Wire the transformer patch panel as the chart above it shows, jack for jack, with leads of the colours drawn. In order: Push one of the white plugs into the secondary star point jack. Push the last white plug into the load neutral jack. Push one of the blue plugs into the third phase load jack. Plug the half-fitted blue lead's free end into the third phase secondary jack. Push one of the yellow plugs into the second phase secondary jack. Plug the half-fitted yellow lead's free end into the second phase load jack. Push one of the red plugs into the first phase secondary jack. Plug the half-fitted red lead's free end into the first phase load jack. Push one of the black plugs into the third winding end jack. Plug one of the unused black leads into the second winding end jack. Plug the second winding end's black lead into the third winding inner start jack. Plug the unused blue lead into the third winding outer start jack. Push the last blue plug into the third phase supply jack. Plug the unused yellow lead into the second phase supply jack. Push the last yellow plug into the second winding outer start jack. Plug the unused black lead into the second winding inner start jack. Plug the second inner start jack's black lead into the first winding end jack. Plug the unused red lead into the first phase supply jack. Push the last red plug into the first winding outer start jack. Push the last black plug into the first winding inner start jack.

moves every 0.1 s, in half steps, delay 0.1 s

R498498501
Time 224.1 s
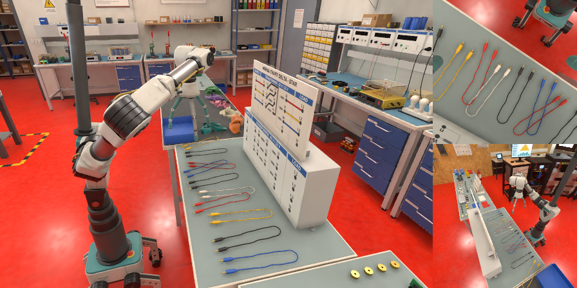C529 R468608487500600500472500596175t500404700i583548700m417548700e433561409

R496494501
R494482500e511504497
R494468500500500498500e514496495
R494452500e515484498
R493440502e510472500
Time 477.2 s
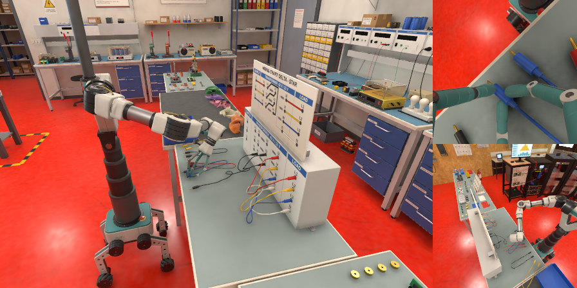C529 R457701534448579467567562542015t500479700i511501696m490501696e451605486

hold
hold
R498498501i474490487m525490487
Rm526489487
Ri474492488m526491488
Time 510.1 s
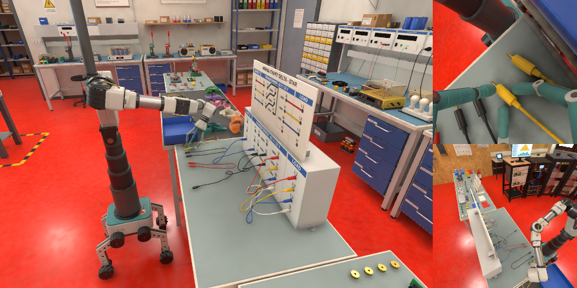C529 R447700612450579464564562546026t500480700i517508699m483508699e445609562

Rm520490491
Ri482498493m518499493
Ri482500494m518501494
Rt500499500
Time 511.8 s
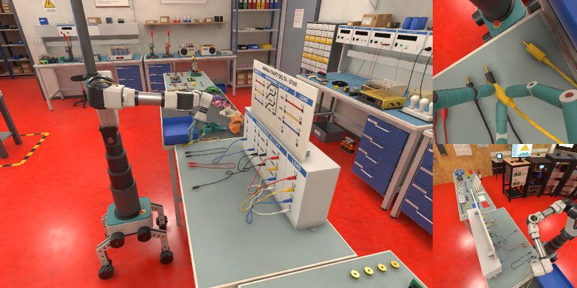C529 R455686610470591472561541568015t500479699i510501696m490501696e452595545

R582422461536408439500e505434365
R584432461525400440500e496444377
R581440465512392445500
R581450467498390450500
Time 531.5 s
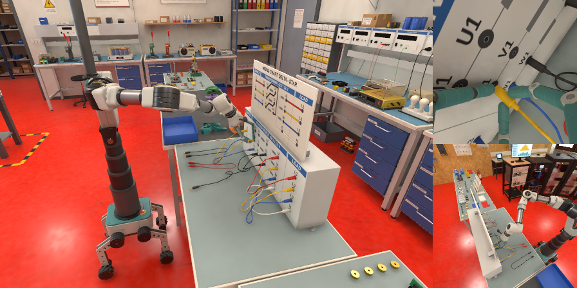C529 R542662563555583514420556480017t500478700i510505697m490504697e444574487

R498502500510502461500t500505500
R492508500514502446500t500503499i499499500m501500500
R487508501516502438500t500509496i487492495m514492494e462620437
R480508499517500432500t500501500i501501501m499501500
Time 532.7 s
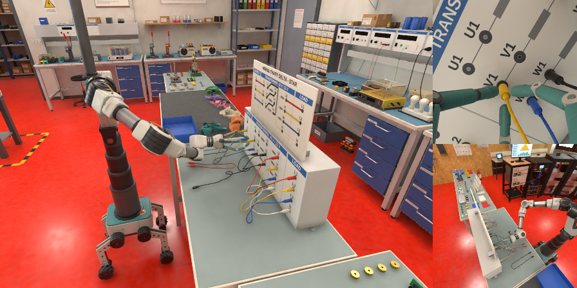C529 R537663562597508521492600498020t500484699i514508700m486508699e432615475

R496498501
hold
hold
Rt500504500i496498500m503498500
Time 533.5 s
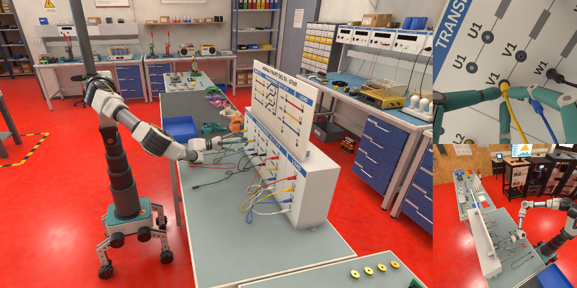C529 R536663562597504522496600500010t500489699i509505700m490506699e431616476

Rt500504500i495497500m504498500
Rt500504500i500500499m499500500
Rt500504500
R498498501t500502499i494497498m505498498
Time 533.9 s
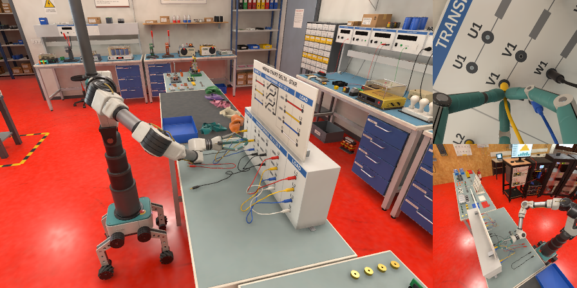C529 R536663562597504522496600500004t500493699i507504700m490505700e431616476

Rt500504497i489494496m511494496
Rt500508496i484491494m515491494
Rt500509497i484491494m516492494
Rt500509497
hold
R500496502
R501492502i485493493
R507490504
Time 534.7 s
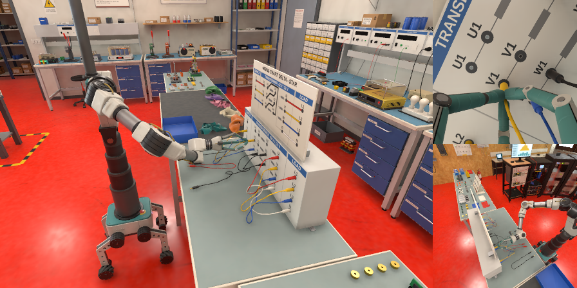C529 R536663562597504522496600500001t500495698i505502700m491503699e431616476

R514490503
R520492503e510492509
R526494504
R530494503
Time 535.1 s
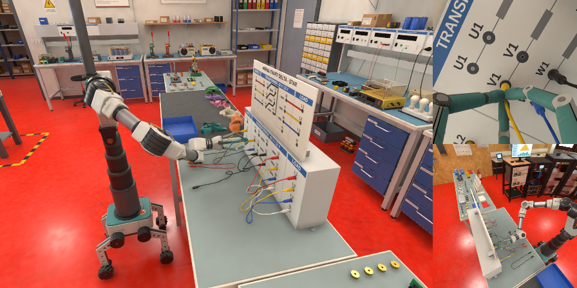C529 R536662562597504522496600500000t500495698i505502699m491504699e432616476

R534494504
R530492503
hold
hold
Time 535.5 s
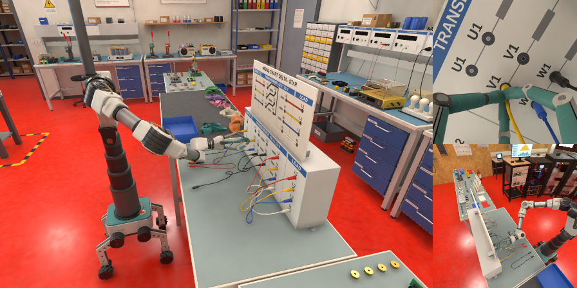C529 R538662562597504523496600500000t500496698i506499698m492504699e433615477

hold
R516492500
R507492498t500503498i489498497m509495496
R493492494t500492500i501505500m498501499
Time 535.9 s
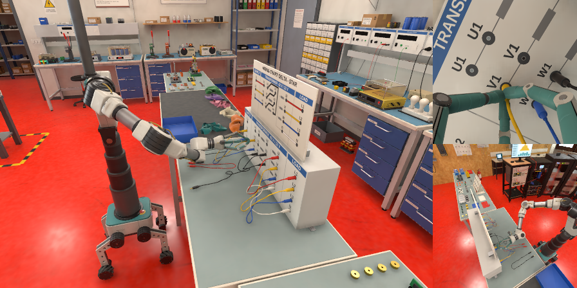C529 R538662562597504523496600500000t500495698i507500698m493504698e433615477

R480488491498502500500t500483502i511511502m489507501
R460484488497500503500t500483502i513512502m488508502
R439476487498500508500i511508501m490506501
R425460485498500516500i505503500m496502500
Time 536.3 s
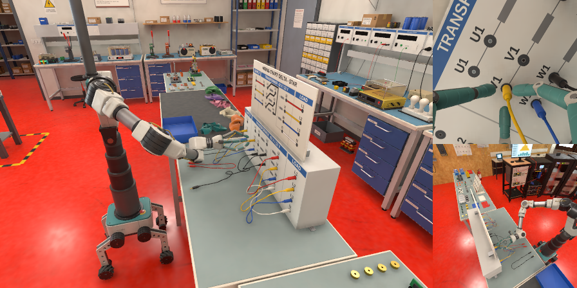C529 R535661561597505522495600499030t500478699i518511700m481511699e431614475

R418448490497502528500e469450441
R416442506504504549500e478436449
R413448528514508569500e494430468
R418460550520516585500
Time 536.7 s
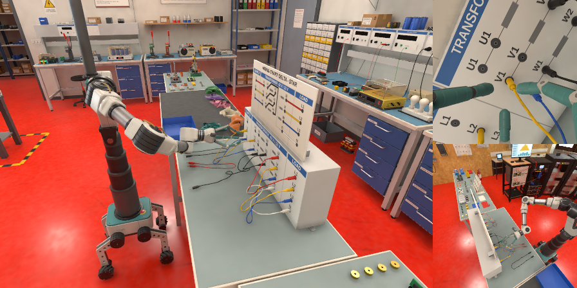C529 R523655559595523521476597500035t500476699i521512699m479512699e427608466

R420474565524522593500
R426488574523528597500
R429498579523538598500
R430504583520548600500
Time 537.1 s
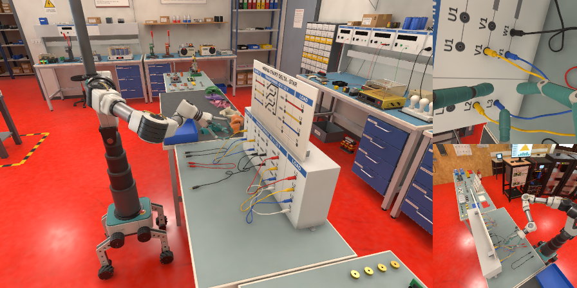C529 R510653569575564516434573518035t500476699i521512699m479512699e432597469

R431508588521562598500e577452620
R430510590520574594500e569464627
R430514590518588585500e559480628
R431518588512598575500e549496628
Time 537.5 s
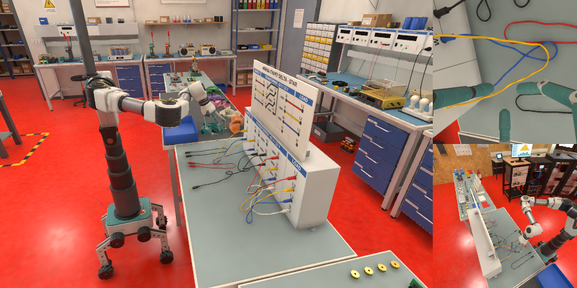C529 R497657582536593507419527552035t500476699i521512699m479512699e444590487

R431522586504606565500e539508625
R434524582498610557500e530514619
R435524581492614549500e522514611
R437526577485616544500
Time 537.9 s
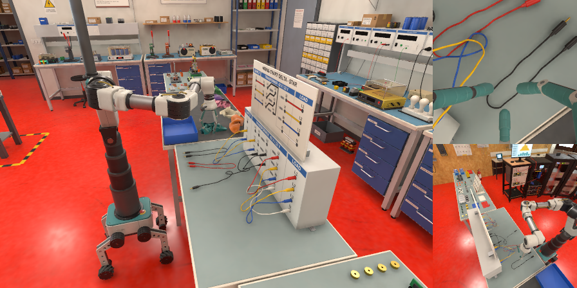C529 R485661595501600499458501591035t500476699i521512699m479512699e452590508

R440526576476618537500
R440528576471618532500
R442526574465616526500
R441528572459614523500e495516596
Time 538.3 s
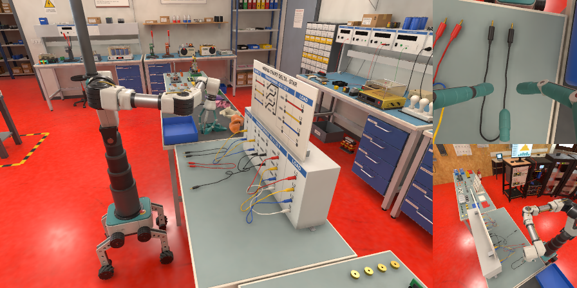C529 R473666607477597494522512597035t500476699i521512699m479512699e454593525

R441528570454612519500e491512595
R444528566452608517500e489512592
R450524560453598513500
R458520551458584510500
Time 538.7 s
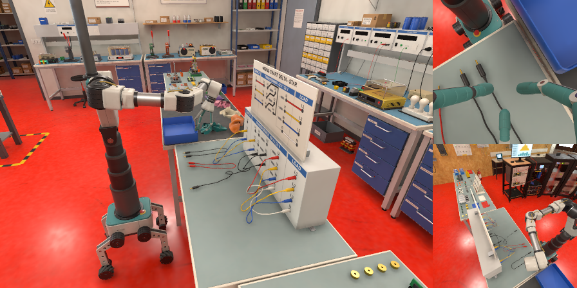C529 R463670618460591489570538560035t500476699i521512699m479512699e453595541

R468514539466564506500
R474510529474544504500
R484506516485526502500
hold
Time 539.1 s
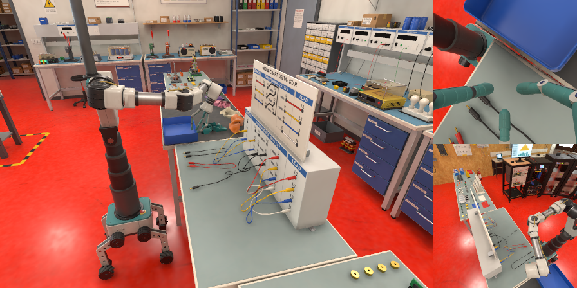C529 R458672624452587488584549524035t500476699i521512699m479512699e451597551

hold
hold
hold
B500499500
B499490500
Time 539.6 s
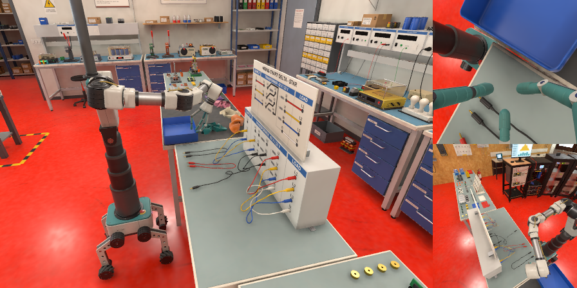C529 R457673625451587488584550520035t500476699i521512699m479512699e450597552

B498475500
B497459500
B497448500
B496444500
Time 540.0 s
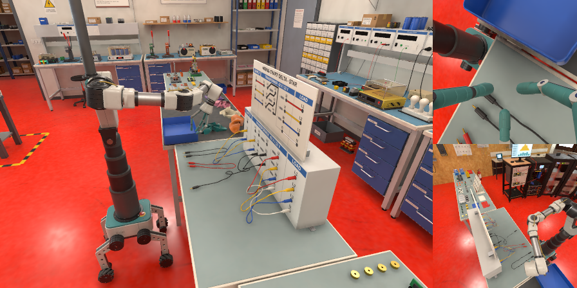C529 R458673618452587487584550520035t500476699i521512699m479512699e452597543

B496448500
B497458500
B498473500
hold
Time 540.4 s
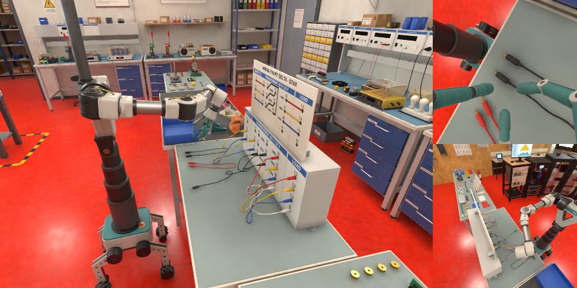C529 R465673592451587489584550521035t500476699i521512699m479512699e457597520

hold
hold
hold
hold
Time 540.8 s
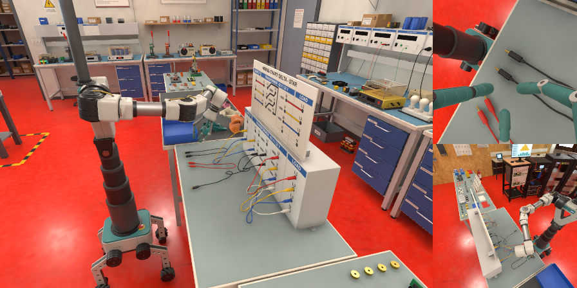C529 R464673593451587488584550520035t500476699i521512699m479512699e457597522

hold
hold
hold
hold
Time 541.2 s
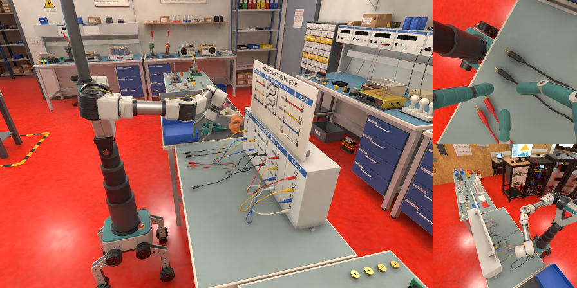C529 R465673592452587488584550520035t500476699i521512699m479512699e457597519

hold
hold
hold
hold
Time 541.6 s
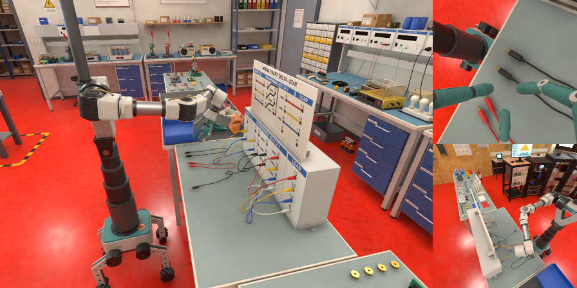C529 R464673591451587488584550521035t500476699i521512699m479512699e457597519

R482520498499500506500t500502500i498498500m502499500
R467542494498500510500t500505499i493496498m507496498
R453566490496500516500t500520493i475485490m525486490
R447576489496500517500t500502500i497498500m503499500
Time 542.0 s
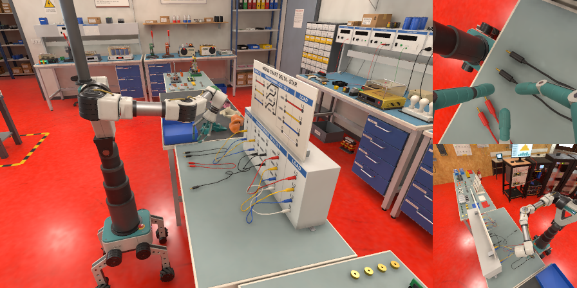C529 R462675591449585488583552520029t500479699i518510699m482510699e457599519

R448578487496500516500t500494503i508505504m492505504
R451576488497500514500
R461568490
R470562495e488532505
